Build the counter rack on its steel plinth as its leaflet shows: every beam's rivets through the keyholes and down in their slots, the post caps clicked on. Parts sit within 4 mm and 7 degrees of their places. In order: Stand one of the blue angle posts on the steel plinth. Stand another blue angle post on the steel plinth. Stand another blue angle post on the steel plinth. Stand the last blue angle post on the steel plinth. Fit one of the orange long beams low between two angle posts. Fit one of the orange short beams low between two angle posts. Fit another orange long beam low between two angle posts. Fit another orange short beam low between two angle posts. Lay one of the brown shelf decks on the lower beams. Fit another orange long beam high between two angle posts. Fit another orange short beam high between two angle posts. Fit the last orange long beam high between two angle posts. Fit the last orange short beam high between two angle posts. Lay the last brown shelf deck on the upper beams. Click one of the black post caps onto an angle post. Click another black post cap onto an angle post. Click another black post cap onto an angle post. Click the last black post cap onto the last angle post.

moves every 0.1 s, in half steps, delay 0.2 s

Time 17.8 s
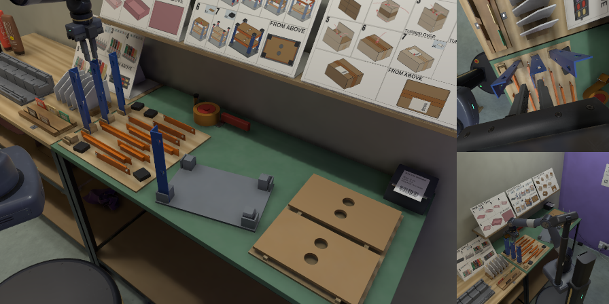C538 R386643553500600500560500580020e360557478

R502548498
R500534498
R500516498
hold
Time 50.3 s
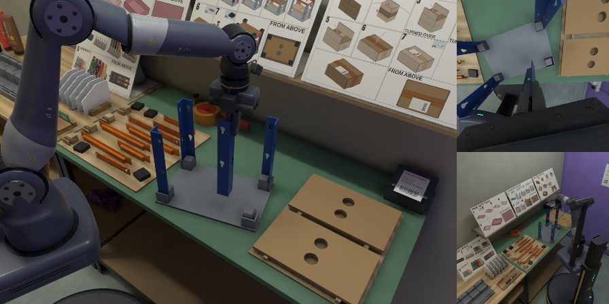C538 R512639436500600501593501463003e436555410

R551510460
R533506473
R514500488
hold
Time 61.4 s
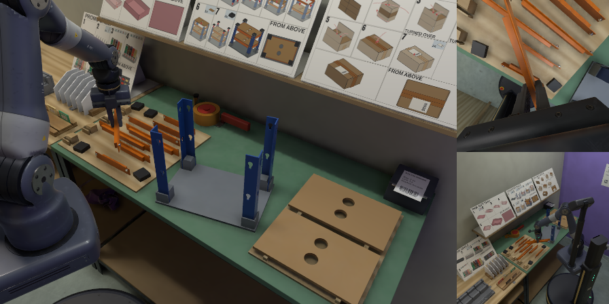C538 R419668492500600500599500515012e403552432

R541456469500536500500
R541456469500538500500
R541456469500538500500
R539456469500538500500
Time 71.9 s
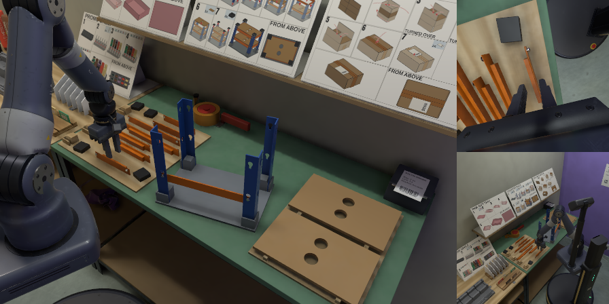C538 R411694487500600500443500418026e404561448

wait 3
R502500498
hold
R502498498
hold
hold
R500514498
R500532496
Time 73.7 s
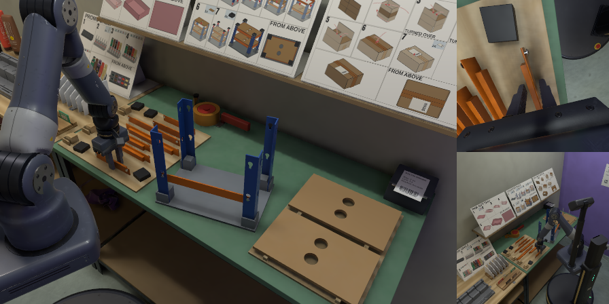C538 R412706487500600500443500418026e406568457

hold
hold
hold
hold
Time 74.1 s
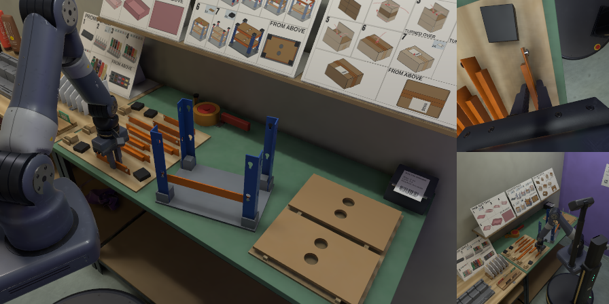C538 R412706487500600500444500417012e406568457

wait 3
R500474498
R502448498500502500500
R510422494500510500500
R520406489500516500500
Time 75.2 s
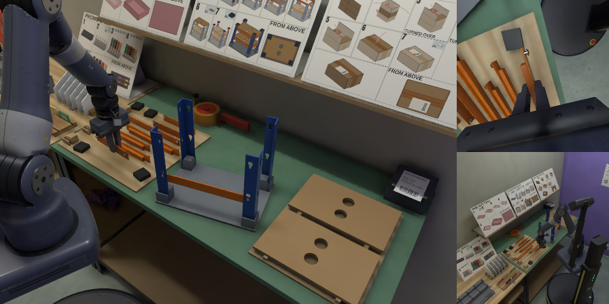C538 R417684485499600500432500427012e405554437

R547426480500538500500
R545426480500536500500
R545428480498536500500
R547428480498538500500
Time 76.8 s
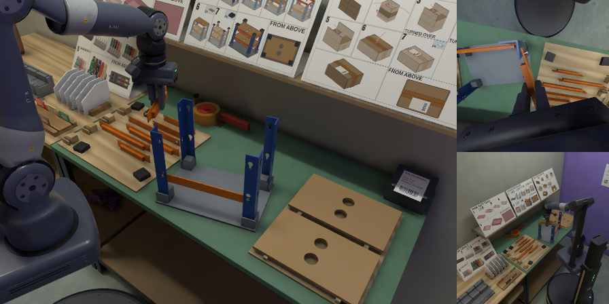C538 R458638468499600500402499519012e407546411

R545502482500522500500
R528504489500514500500
R512502494
R504500496500502498500
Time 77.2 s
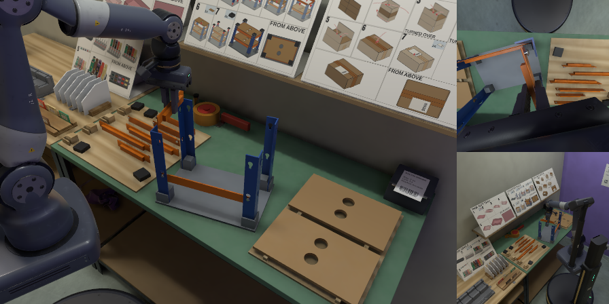C538 R467639465499600500406499534012e411547412

hold
R498498498
hold
hold
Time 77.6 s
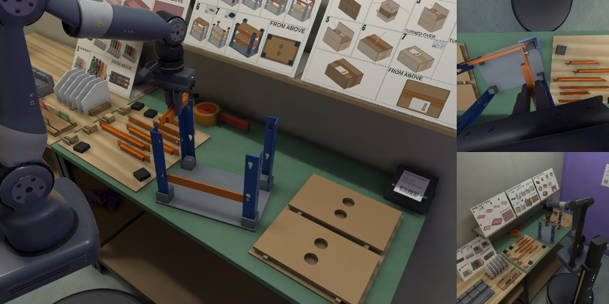C538 R468640464500600500407500536012e411547412

R498498500
hold
hold
hold
R500522498
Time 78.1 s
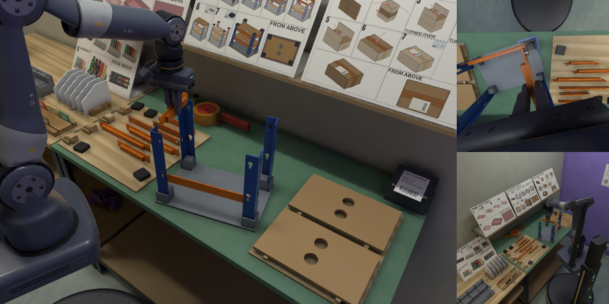C538 R468640465500600500407500536012e411547412

R500546500
R502574500
R502594500
R500606498
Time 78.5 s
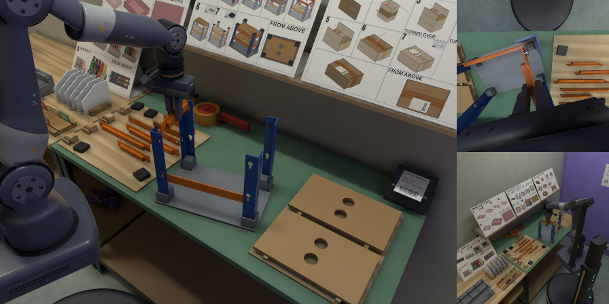C538 R468649465499600500407500535012e414548415

R498604498500500500500
R496596498
R494586500
R490560504
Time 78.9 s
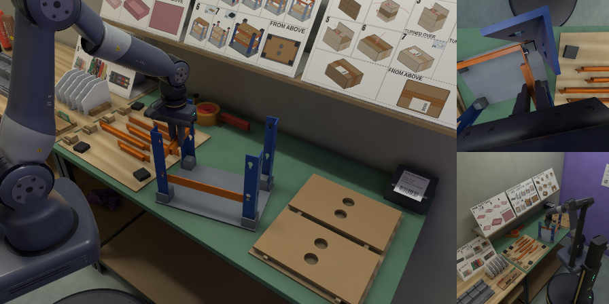C538 R468672465499600499407499535012e424554424

R484538503
R488516502
hold
hold
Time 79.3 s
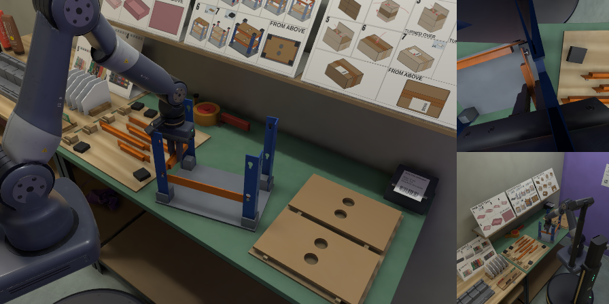C538 R465682465499600500407500535012e428557429

R494496500500502500500
R488496504
R484498503
R488500502
R494508500
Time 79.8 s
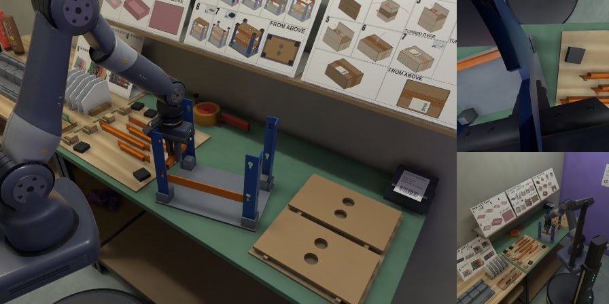C538 R464681466499600499407500536012e426556429

R498516500
R500518500
R500516498
hold
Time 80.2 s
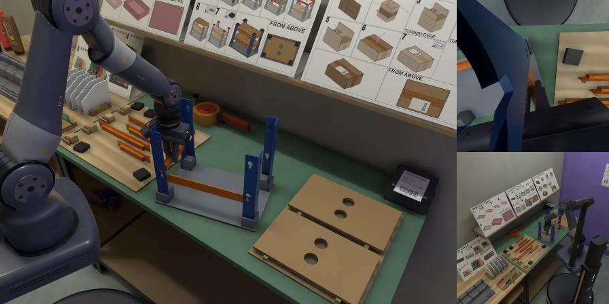C538 R463684466499600499407500536012e428558431

R500502498
hold
hold
R500500498
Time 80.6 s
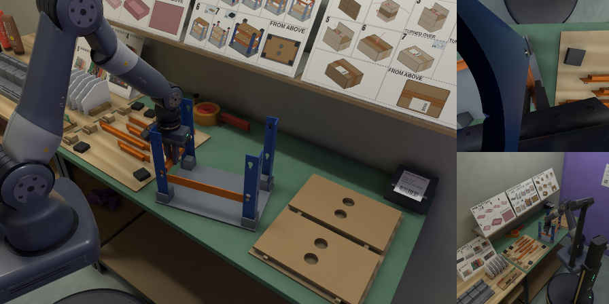C538 R463685466499600500407499536012e428558431

R500500498500500498514
hold
R500500498500500500500
hold
hold
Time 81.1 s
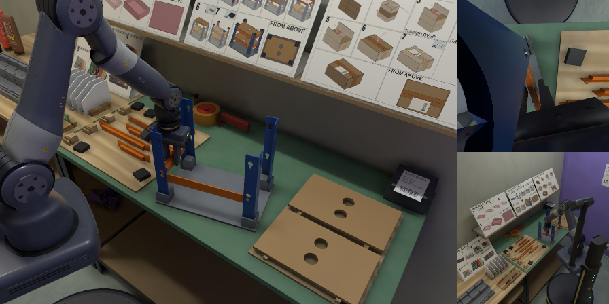C538 R463685466500600499407500536026e428558431

hold
R500474498
R498446500
R494420502
R490404508500500500510
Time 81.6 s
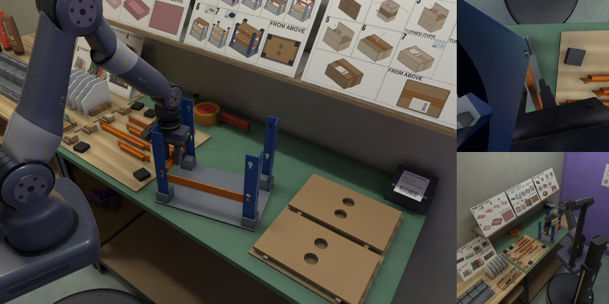C538 R463682466500600499407500536026e425556428

R481398519
R471400529
R463410537500496500500
R458420545500492500500
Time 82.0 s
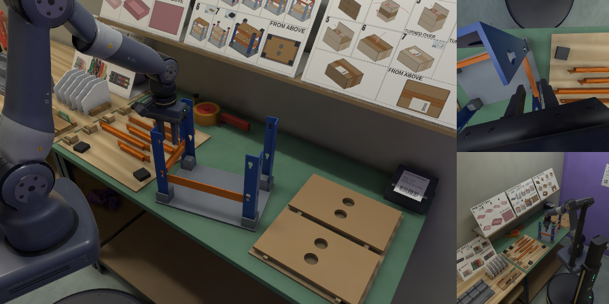C538 R460661470500600500407500536036e414549420

R452450550500482502500
R448480554500474502500
R448508556500468502500
R450526554500464500500
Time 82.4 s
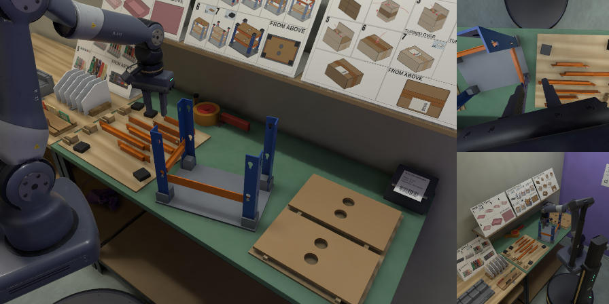C538 R450647480500600500404500527036e409548419

R454538552500462500500
R454544548500462502500
R456546545502462502500
R456546545502462500500
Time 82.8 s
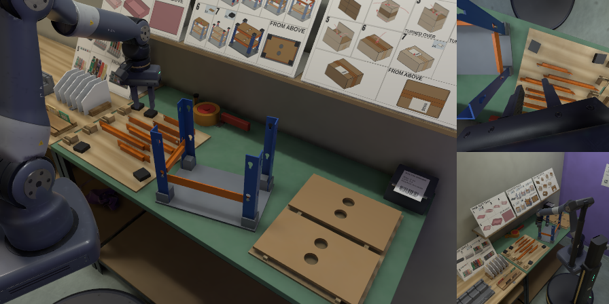C538 R440653492500600499400500500036e409551429

R458546545502464500500
R458546545502464500500
R458546545502464500500
R456546547502464500500
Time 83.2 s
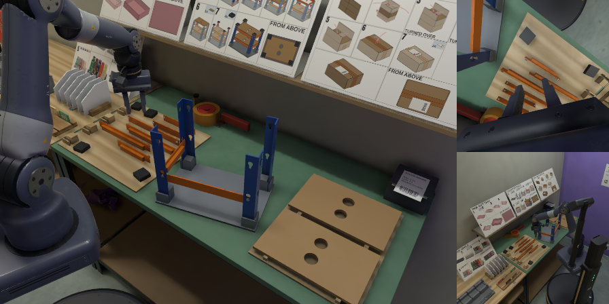C538 R430664503500600499404500472036e408556439

R456548545500464502500
R458546545500462502500
R458546545502464500500
R456546545502464500500
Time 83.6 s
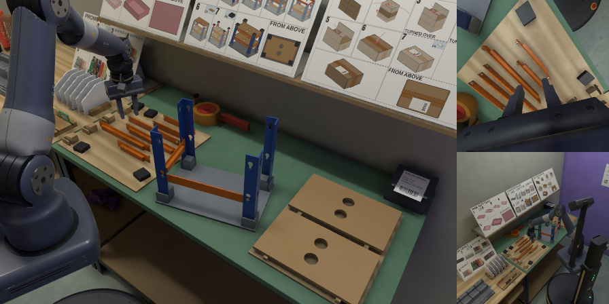C538 R421675513500600499416499446036e406563451

R461542541502466500500
R465536537502470500500
R473526527502478500500
R483518515500486500500
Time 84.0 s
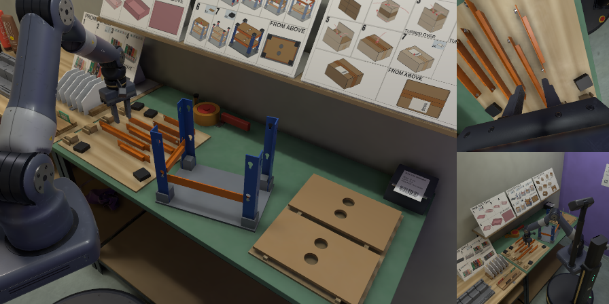C538 R412685523500600500433500426036e402571461

R494508506500492500500
R498500502
hold
hold
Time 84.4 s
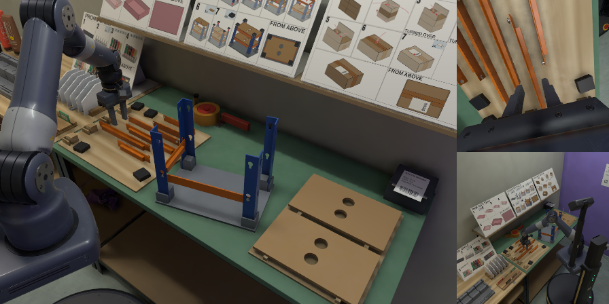C538 R409688527501600499441500419036e401574463

hold
hold
hold
R502498496
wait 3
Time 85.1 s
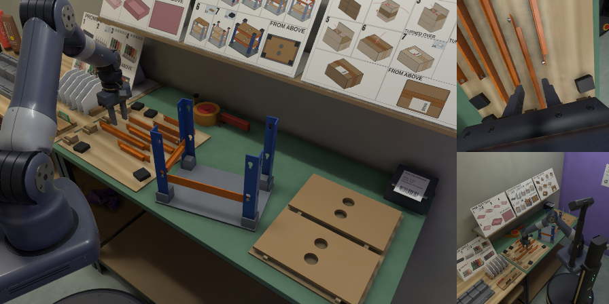C538 R409688526500600500441500419036e401573463

R500524500500500500490
R500550500
R498566498
R498566498502500502500
R500556498
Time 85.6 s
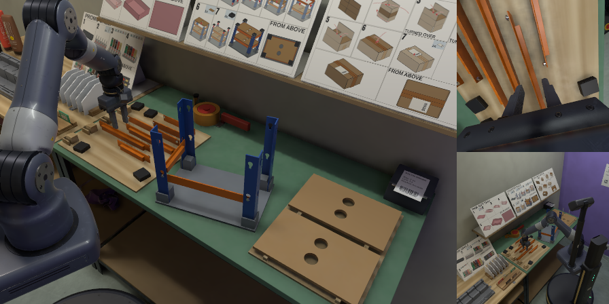C538 R409695527500600499441500420036e402579467

R502540498
R500520498
hold
hold
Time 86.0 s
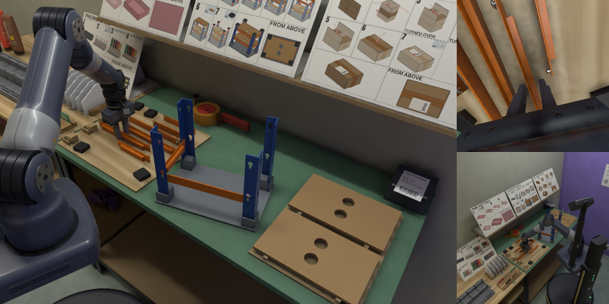C538 R409707526500600500441500420026e402584471

R500496498500500500474
R500498498
hold
hold
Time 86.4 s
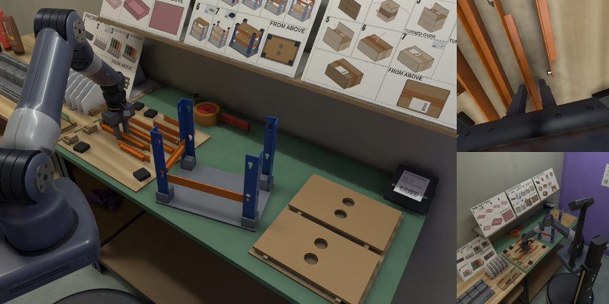C538 R409707526500600500441500420018e402584471

hold
hold
R500476498
R504448496
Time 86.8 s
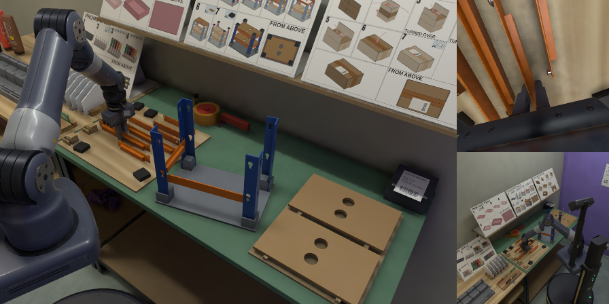C538 R409707526500600500441500420012e402584471

R516424493500498500500
R530410487500496500500
R551410480500496500500
R565420472500494500500
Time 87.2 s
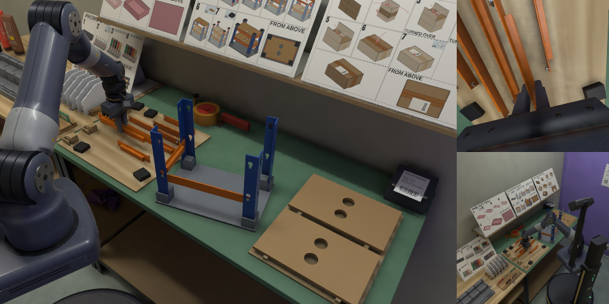C538 R412692525500600500442500419012e403575464

R573426471500492500500
R575428471500492498500
R577428471500494498500
R577428469500494500500
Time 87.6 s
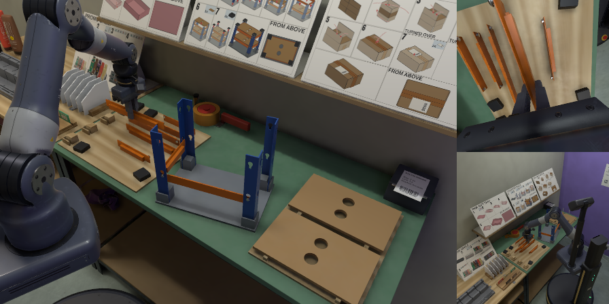C538 R427676520500600500446500416012e409566454

R575428469500492500500
R575428469498492500500
R573430471498492500500
R575430471500492500500
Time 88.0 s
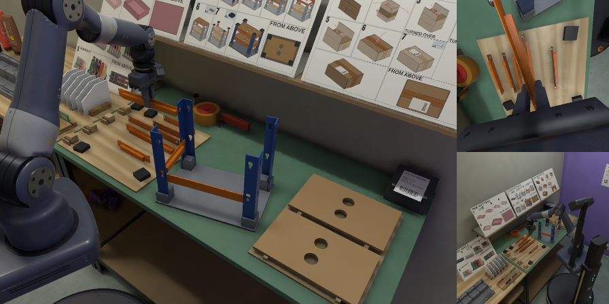C538 R444660513499600500451500413012e415561445

R575432469500494498500
R579432465500494498500
R581438463500492500500
R579444463500492500500
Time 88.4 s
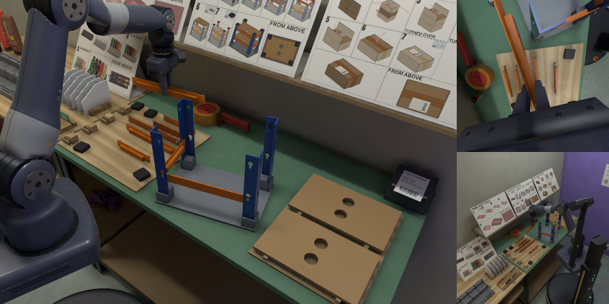C538 R461645507500600500456500410012e419558438

R573458465500494500500
R561472468500494500500
R545484476
R533494479500498498500
